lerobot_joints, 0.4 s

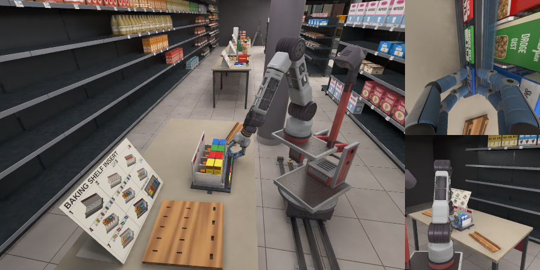R joints -4 24 129 -66 19 107, 791 -36 50, 33 -27 -91, 69 -58 42, 15, tips 18 -16 147, 18 16 147, -18 15 147, -18 -16 147. Torso joints 368. Base. Camera 1408 766 747, -41 -77 -49, -87 48 -4
{"j1.pos": -4.3, "j2.pos": 24.4, "j3.pos": 129.3, "j4.pos": -66.2, "j5.pos": 18.5, "j6.pos": 106.6, "grip.pos": 12, "thumb_x.pos": 18.4, "thumb_y.pos": -15.8, "thumb_z.pos": 146.5, "index_x.pos": 18.4, "index_y.pos": 15.6, "index_z.pos": 146.7, "middle_x.pos": -18.4, "middle_y.pos": 15.4, "middle_z.pos": 147.1, "ring_x.pos": -18.4, "ring_y.pos": -15.7, "ring_z.pos": 146.6, "t1.pos": 368.4, "forward.pos": 0.0, "left.pos": 0.0, "turn_left.pos": 0.0}

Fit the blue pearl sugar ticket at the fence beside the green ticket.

{"j1.pos": -4.4, "j2.pos": 20.3, "j3.pos": 128.6, "j4.pos": -54.4, "j5.pos": 21.0, "j6.pos": 94.2, "grip.pos": 12, "thumb_x.pos": 18.3, "thumb_y.pos": -15.7, "thumb_z.pos": 146.5, "index_x.pos": 18.4, "index_y.pos": 16.2, "index_z.pos": 146.8, "middle_x.pos": -18.4, "middle_y.pos": 15.1, "middle_z.pos": 147.0, "ring_x.pos": -18.4, "ring_y.pos": -16.2, "ring_z.pos": 146.7, "t1.pos": 368.4, "forward.pos": 0.1, "left.pos": 0.1, "turn_left.pos": 0.0}
